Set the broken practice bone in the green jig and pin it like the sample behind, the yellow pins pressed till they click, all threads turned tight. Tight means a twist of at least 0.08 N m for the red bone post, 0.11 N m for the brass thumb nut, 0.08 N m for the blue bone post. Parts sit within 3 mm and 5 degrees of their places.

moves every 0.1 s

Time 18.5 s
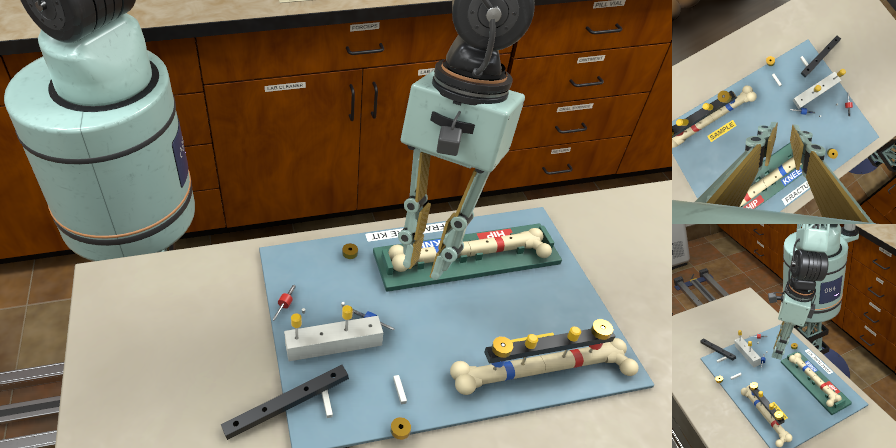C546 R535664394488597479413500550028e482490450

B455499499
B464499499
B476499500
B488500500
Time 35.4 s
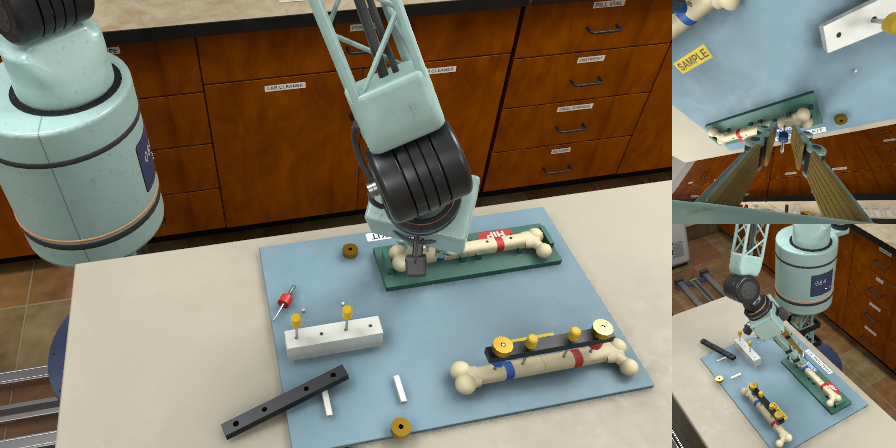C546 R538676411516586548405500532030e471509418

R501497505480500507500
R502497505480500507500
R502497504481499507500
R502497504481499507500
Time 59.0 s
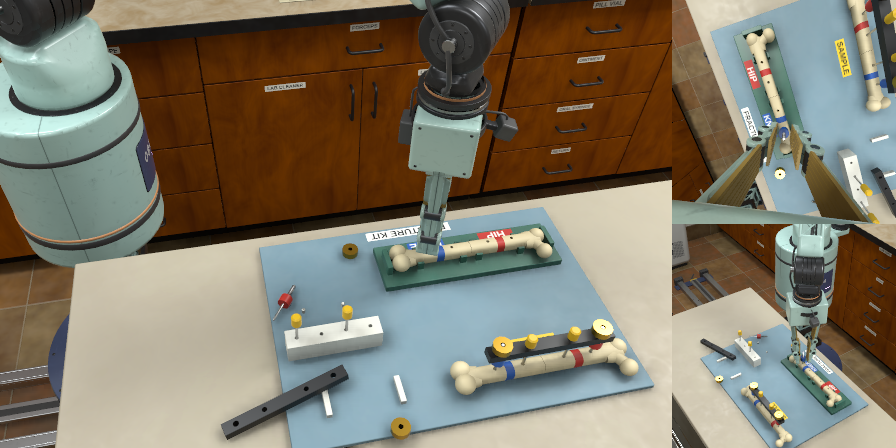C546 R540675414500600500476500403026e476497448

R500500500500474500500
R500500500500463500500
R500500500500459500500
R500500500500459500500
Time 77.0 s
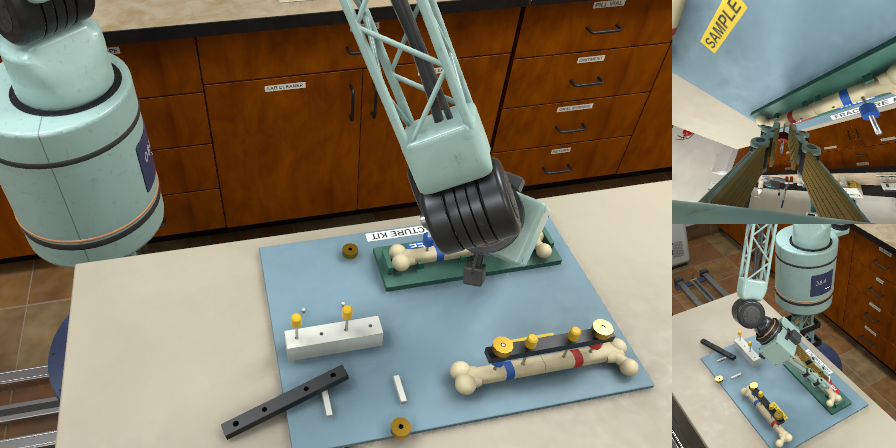C546 R571676417539571559416500555017e482523414

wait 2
R500500500
hold
R500500500500500500500
hold
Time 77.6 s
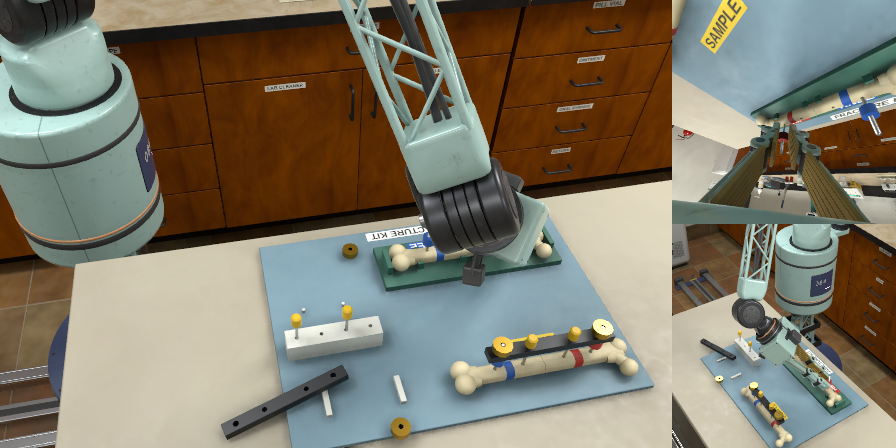C546 R571676417539571559417500555017e482523414

hold
hold
R501500500500500500512
hold
hold
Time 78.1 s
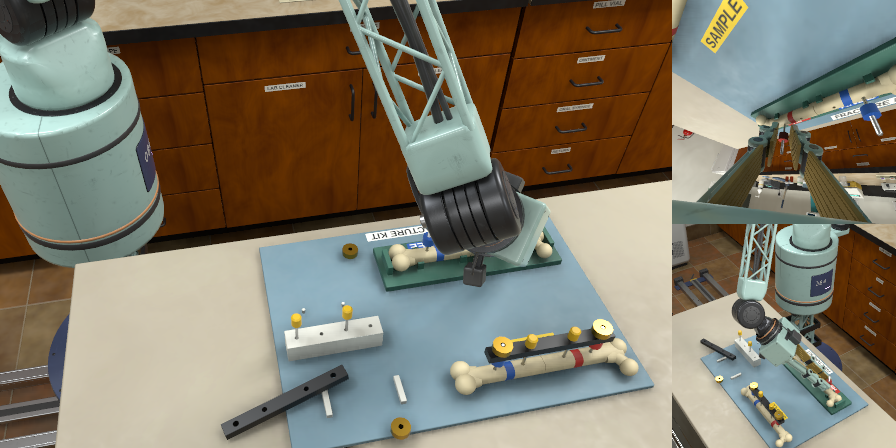C546 R571676417539571559416500555023e482523413

hold
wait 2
R500500500499500501500
R500500501497500503500
R500499502493500505500
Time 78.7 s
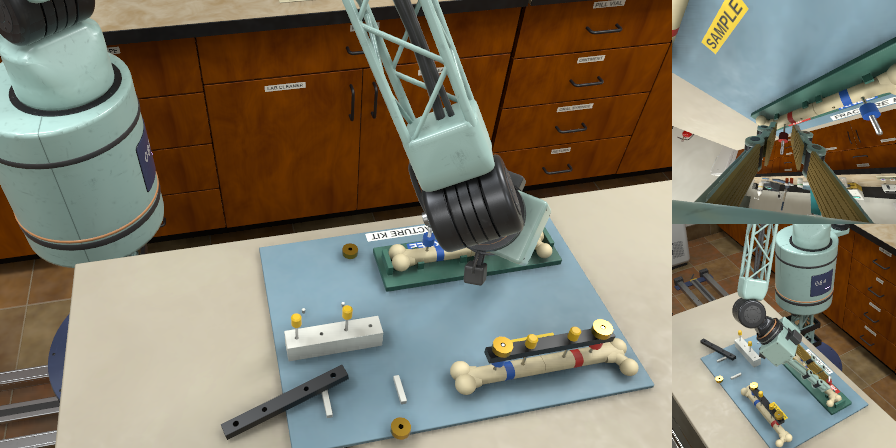C546 R571676417538572558417500555030e482523415

R501498503488500507500
R502497503485500509500
R502497503483500511500
R503498503483500512500
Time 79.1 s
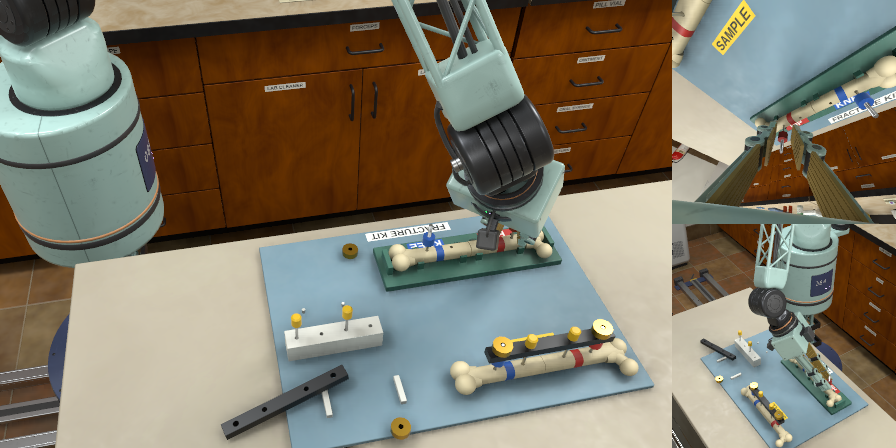C546 R572676418528586543417500555030e483515426

R503497504482500512500
R503497504482500511500
R503497505482500511500
R503498504483500511500
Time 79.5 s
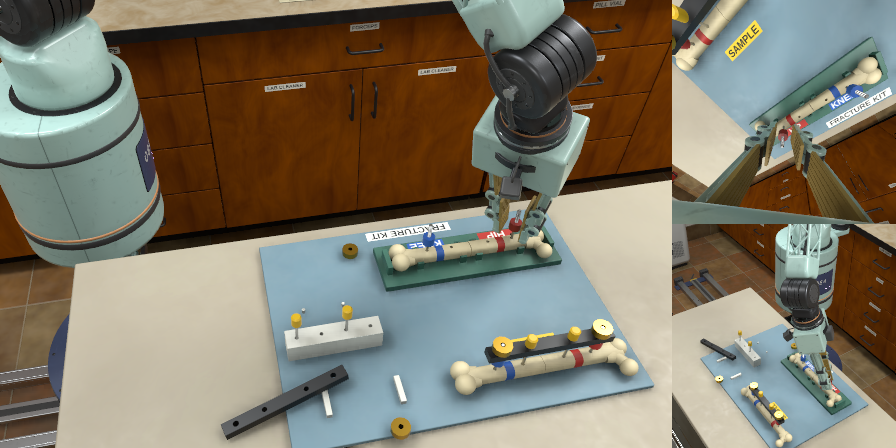C546 R572675420516596525417500555030e487510441

R504499504483500511500
R503498503485500509500
R502499503489500507500
R501499501493500504500
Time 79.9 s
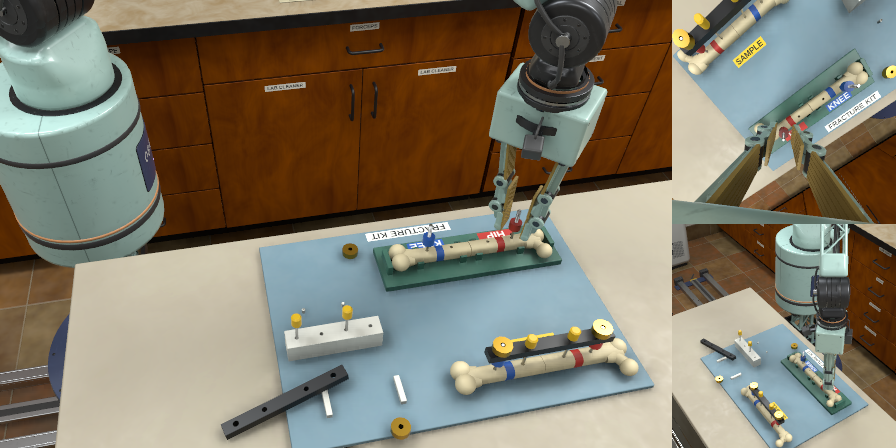C546 R574674421502600503417500555030e492509452

hold
hold
hold
R500501500500500500480
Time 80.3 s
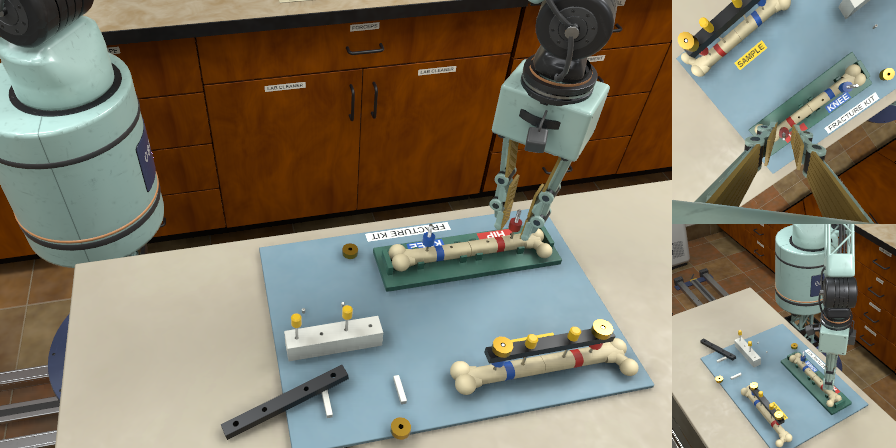C546 R574674421500600500417500555030e493509453

hold
R500500500
hold
hold
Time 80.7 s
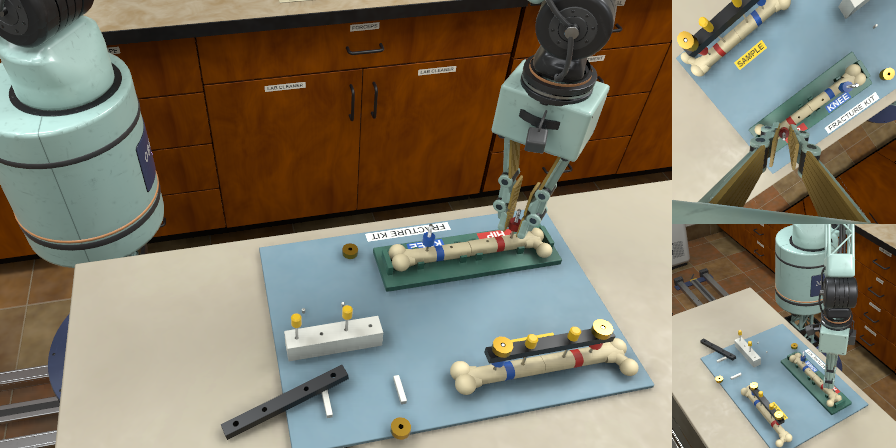C546 R574674421500600500417500555018e493510453

hold
R500500500500509500500
R500500500500526500500
R500500500500537500500
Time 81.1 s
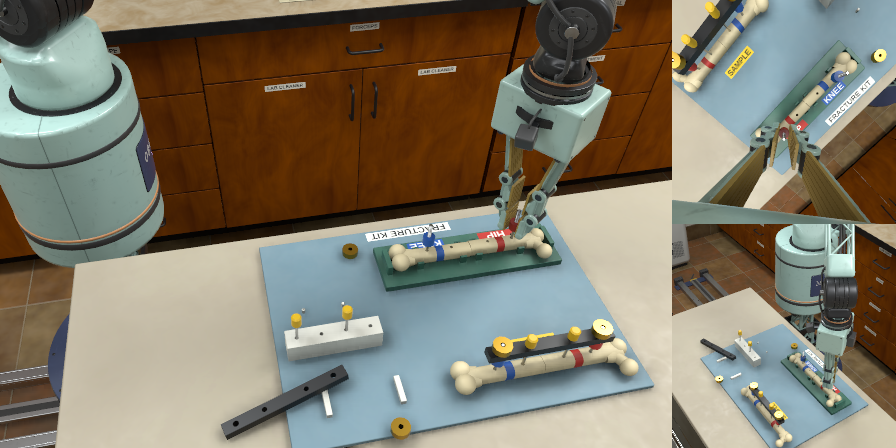C546 R574674421500600500433500574018e493510453

R500500500500541500500
R500500500500541500500
R500500500500541500500
R500500500500541500500
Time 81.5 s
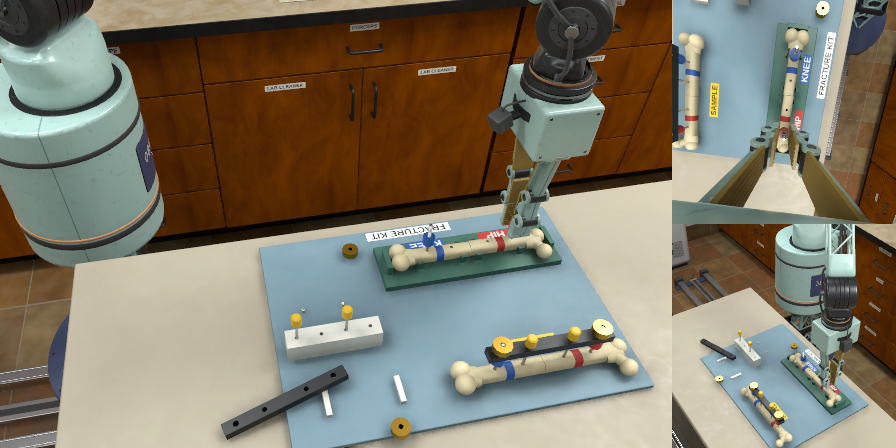C546 R574674421500600500488500599018e493510453

R500500500501541500500
R500500500501541500500
R500500500500541500500
R500500500500541500500
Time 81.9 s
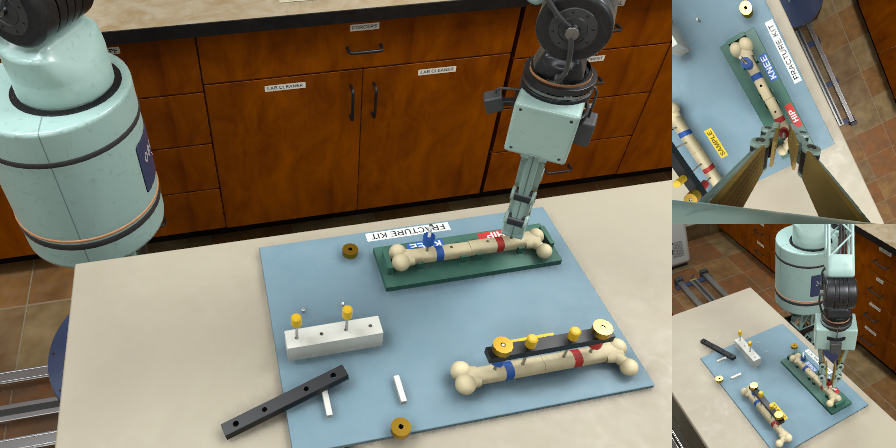C546 R574674421500600500541500591018e493510453

R500500500500541500500
R500500500500541500500
R500500500500542500500
R500500500500542500500
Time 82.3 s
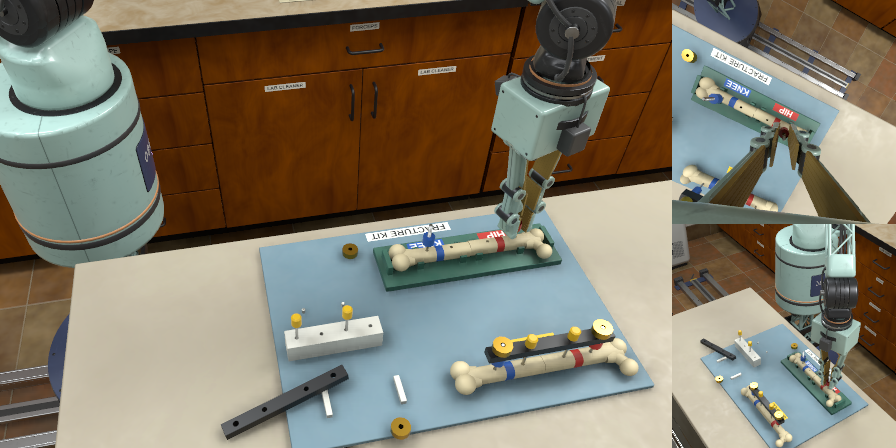C546 R574674421500600500590500543018e493510453

R500500500500541500500
R500500500500541500500
R500500500500541500500
R500500500500541500500
